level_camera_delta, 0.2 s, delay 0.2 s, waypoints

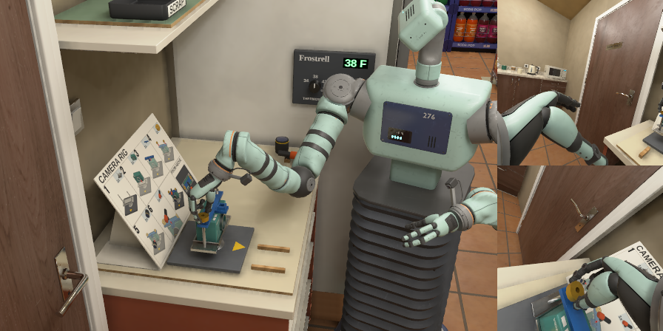R -123 789 1186, 0 100 0, -95 0 -33, 5, tips -1 27 105, 26 52 106, 5 38 59. L 368 769 1078, -87 45 19, 33 25 91, 81, tips 13 10 103, 18 -89 104, 3 -89 105. Base. Camera 952, 0 48 88, 100 1 0

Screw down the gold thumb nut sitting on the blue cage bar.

R500500500500501500495t515503498i488497498m500500500 L500500500 B500500500
